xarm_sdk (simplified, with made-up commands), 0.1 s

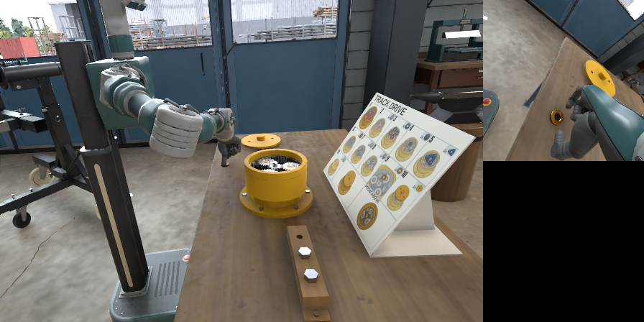R 357 -58 15, -1 -1 -100, 27 96 -1, 28, tips 16 17 106, 16 76 108, 6 44 74, -10 40 66, -22 39 60. Base. Camera 305 -1056 453, 10 91 -40, 99 -13 -6
arm.set_servo_cartesian([356.5, -57.8, 14.5, -179.3, -0.3, 164.0])
arm.set_gripper_position(244)
arm.move_thumb(16.3, 17.4, 106.4)
arm.move_index(16.1, 76.1, 107.6)
arm.move_middle(6.1, 43.8, 74.2)
arm.move_ring(-9.9, 39.9, 66.0)
arm.move_little(-21.5, 39.2, 59.7)
base.move(0.0, 0.0, 0.0)

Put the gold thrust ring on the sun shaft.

arm.set_servo_cartesian([353.7, -52.4, 0.2, -179.3, -0.1, 164.0])
arm.set_gripper_position(242)
arm.move_thumb(16.2, 17.4, 106.1)
arm.move_index(16.0, 75.7, 107.6)
arm.move_middle(6.1, 43.8, 74.3)
arm.move_ring(-9.5, 40.4, 65.6)
arm.move_little(-21.4, 39.2, 59.7)
